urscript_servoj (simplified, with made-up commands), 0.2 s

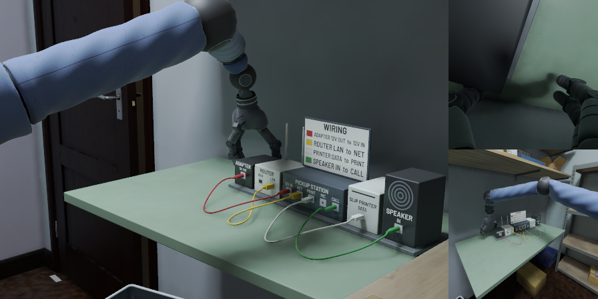R joints 110 7 -116 66 -65 16 45, 1014 52 60, 26 7 -96, -29 96 -1, 113, tips 0 -68 176, 15 67 178, -15 66 178. Torso joints 543. Base. Camera -67 -1240 474, 58 78 -22, 80 -60 0
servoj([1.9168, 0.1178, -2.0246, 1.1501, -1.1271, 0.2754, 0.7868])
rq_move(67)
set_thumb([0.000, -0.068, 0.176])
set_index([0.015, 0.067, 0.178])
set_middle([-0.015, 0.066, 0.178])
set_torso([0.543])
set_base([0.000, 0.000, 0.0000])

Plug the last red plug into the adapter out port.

servoj([1.9215, 0.1557, -1.9933, 1.2513, -1.1281, 0.2205, 0.8686])
rq_move(91)
set_thumb([0.000, -0.062, 0.178])
set_middle([-0.015, 0.067, 0.178])
